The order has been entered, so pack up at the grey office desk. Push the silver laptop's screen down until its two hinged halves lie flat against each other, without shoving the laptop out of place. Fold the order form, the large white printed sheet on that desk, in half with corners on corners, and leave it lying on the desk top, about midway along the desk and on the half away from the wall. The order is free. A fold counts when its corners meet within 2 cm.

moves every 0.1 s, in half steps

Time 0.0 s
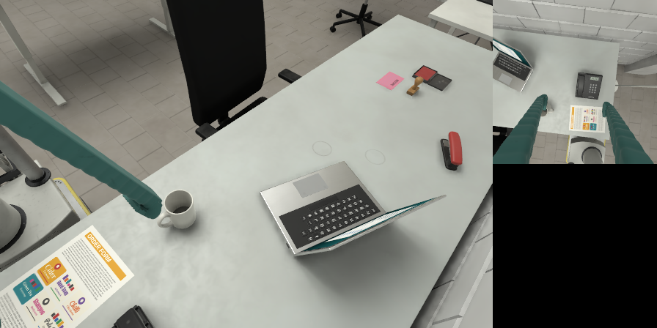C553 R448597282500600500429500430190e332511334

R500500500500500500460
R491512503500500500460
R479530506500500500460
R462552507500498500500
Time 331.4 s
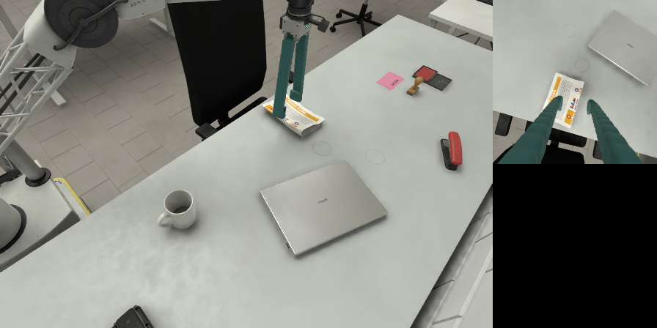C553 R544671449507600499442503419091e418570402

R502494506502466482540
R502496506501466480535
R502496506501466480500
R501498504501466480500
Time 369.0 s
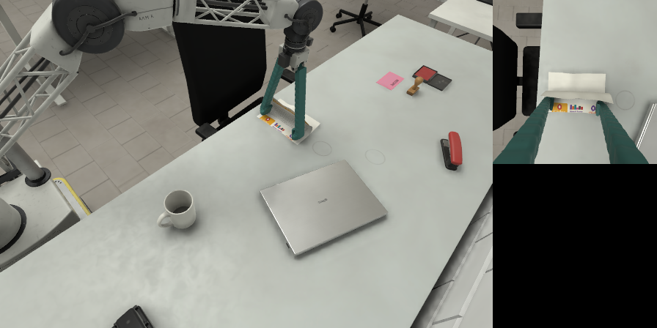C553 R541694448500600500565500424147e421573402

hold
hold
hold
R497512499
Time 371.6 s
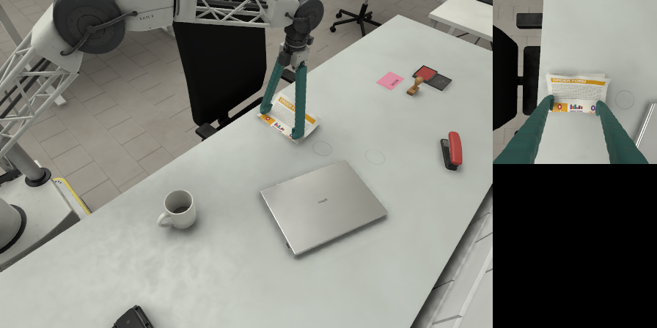C553 R540693448500600500565500424147e421573402

hold
R500496500
R500494500
R499492498
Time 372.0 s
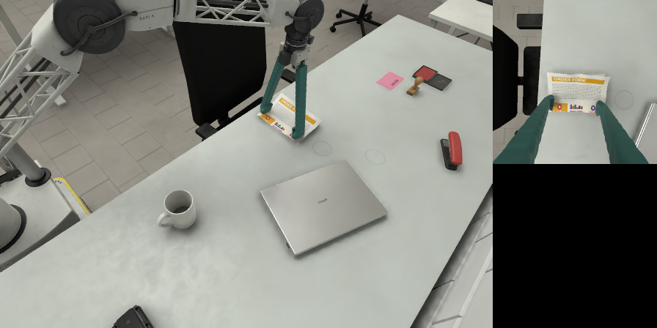C553 R541692448500600500565500424147e421573402

R499490498
R500488500
R498486501
R498486501
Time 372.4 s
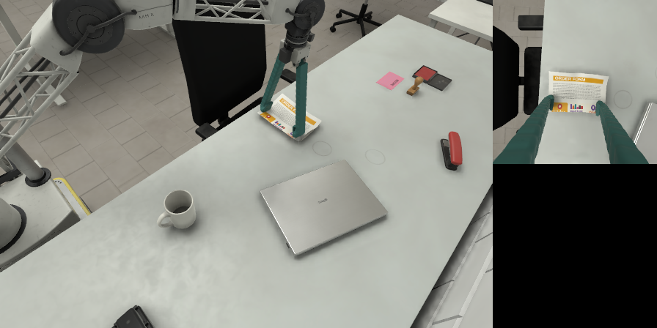C553 R540690448500600500565500424147e421573402

R499484498
R499486498
R497484499
R497482499
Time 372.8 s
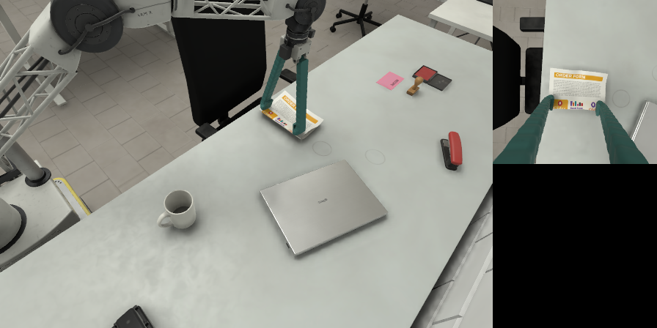C553 R540687448500600500565500424147e420572402

R497480497
R496478495
R493474494
R491472493
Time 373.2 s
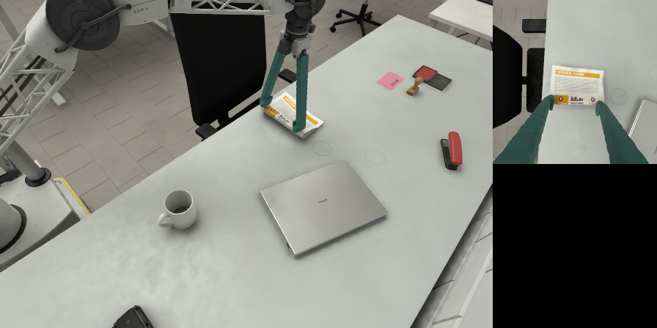C553 R539682447500600500565500424147e419570401

R490470491
R487468488
R484464485
R479462482
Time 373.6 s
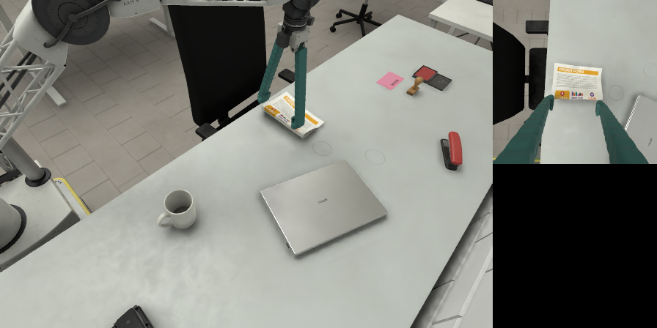C553 R537676445500600500565500424147e416566399

R478466480
R484478487
R493492494
hold
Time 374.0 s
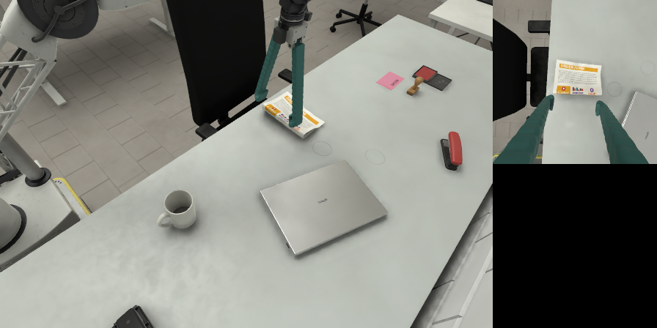C553 R534672442500600500565500424147e413562397

hold
hold
hold
hold
R500498500499492498460
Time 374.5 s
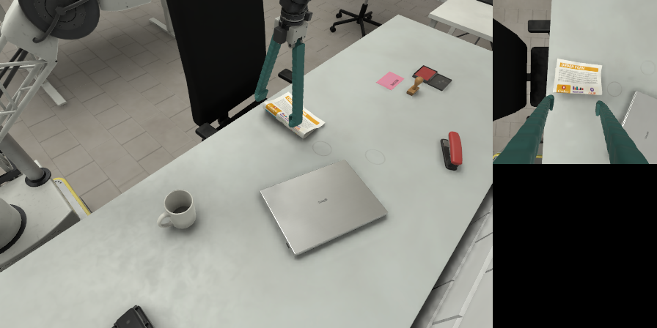C553 R534672442500600500565500424147e413562397

R502498499501484496460
R502498499501476491460
R501500497500470487500
R502500499499466485460
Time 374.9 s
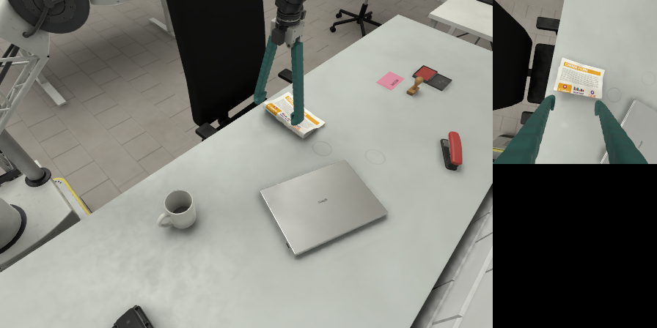C553 R534672442505600500576497436136e409558396

R502500499499464485460
R504500501501464485460
R503500501501464485460
R502498499501464485460
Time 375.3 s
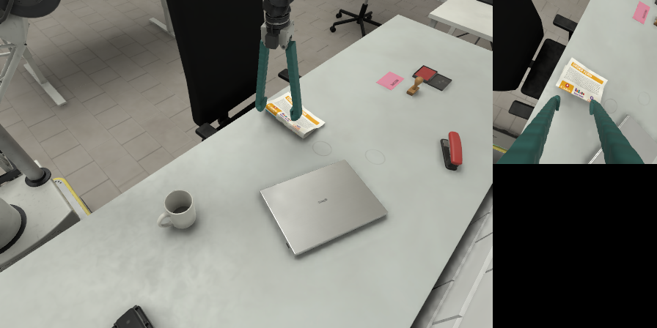C553 R535672442514599502590488458100e401550394

R502500499499464485460
R502498499499464485460
R503500501500464487462
R502498499502464487500
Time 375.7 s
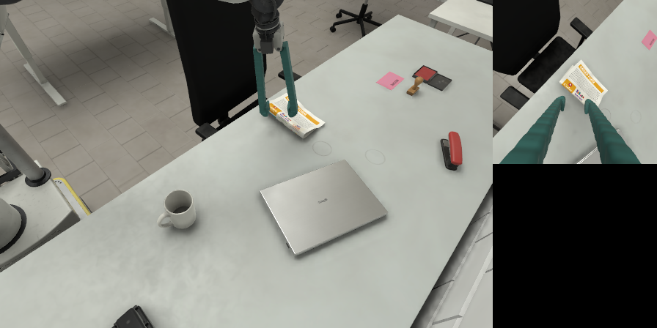C553 R536672442523597507596479482064e394543391

R502502499502464487500
R501498497501464485500
R504500499499464485500
R502500499499464485500
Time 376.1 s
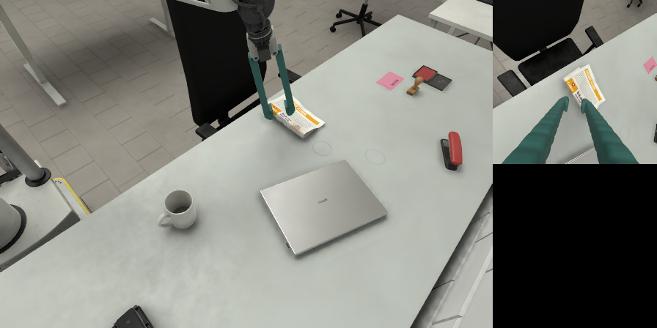C553 R536673442530595513595469508044e388538386

R503502501500464487500
R503502501502464487500
R503504501502464487500
R502500499502464487500
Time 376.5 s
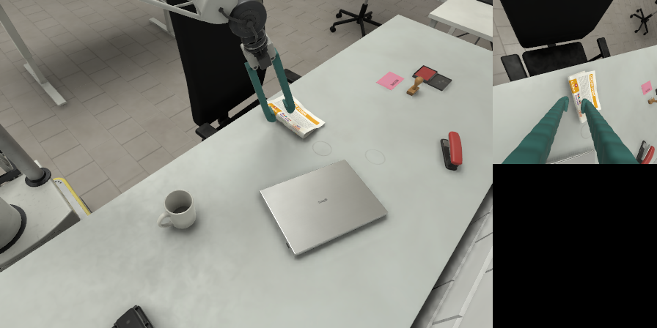C553 R537674442534591522586460532044e385535382

R504504501500464487500
R505506502500464487500
R506508504502464487500
R506512504502470489500
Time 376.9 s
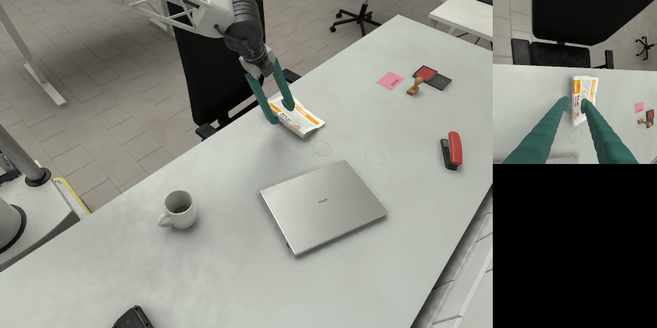C553 R538675443536588530571453553044e385534378

R507518506501476491500
R512524510
R513530512499496498500
R511532513
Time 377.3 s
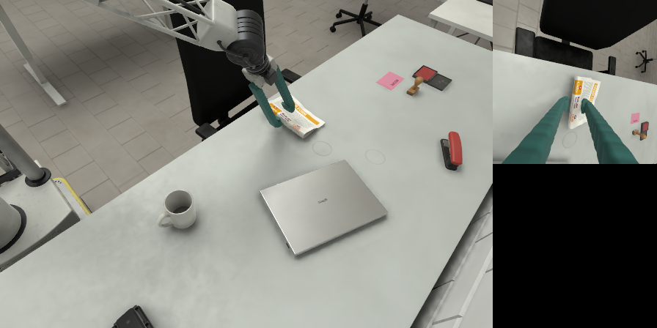C553 R540680445535587534563451560044e389537378

R510526509
R510522509
R510518509
R507516508
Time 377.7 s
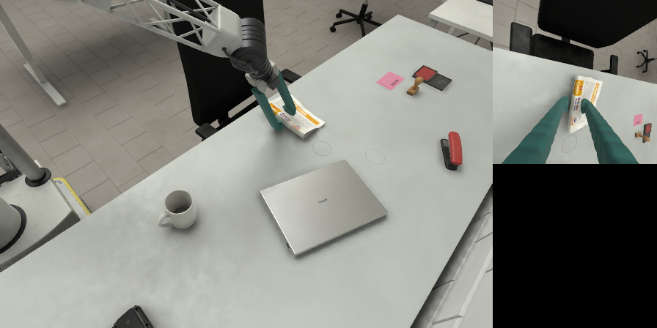C553 R542685447535587534563451560044e392539380

R507516506
hold
hold
hold
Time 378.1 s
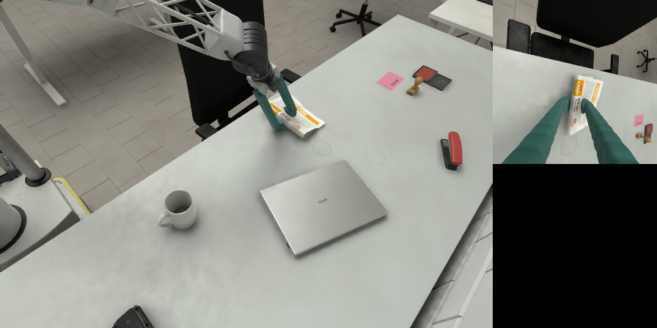C553 R543687448536587534563451560044e393541381

hold
hold
R500500500502500499492
R500500500503500497484
R500500500505500496500
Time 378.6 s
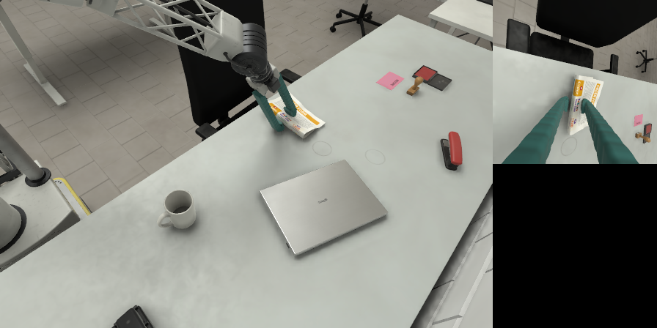C553 R543687448536586535563449559042e393540380

R498498501505500496478
R498500501506500493500
R499498498507500491487
R499500496507500491500
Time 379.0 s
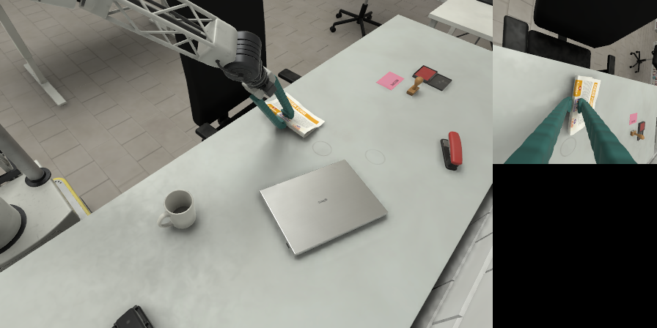C553 R543687448539584538561445558018e391539378

R499500498508500493492
R497500499508500493493
R497500497508500493500
R495498498508498493495
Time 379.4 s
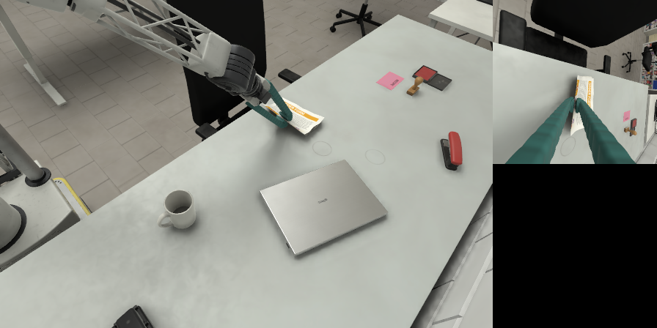C553 R543687447545578543557438554002e389537376

R497500497506500493500
R497500497506500493500
R496500495
R498498494503500497500
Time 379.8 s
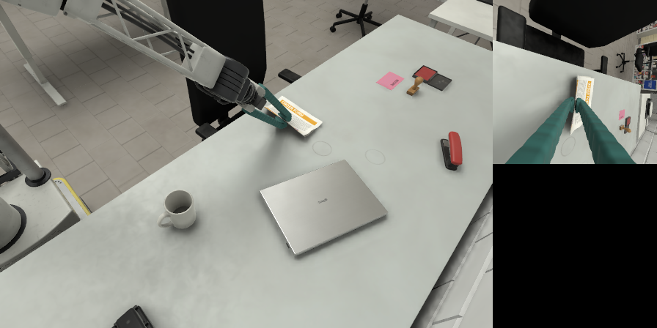C553 R542688447548575546554433551001e388536374

hold
R500498500
hold
hold
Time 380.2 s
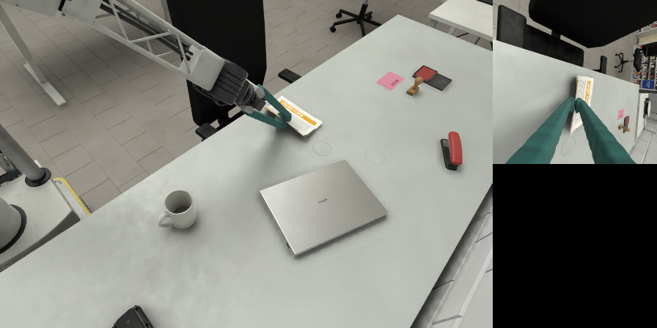C553 R542688447549574547554433551001e388536374

hold
hold
hold
R497500499
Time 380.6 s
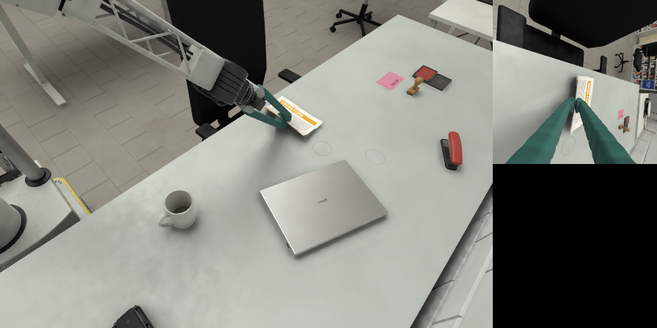C553 R542688447549574547554433551001e388536374

hold
hold
hold
hold
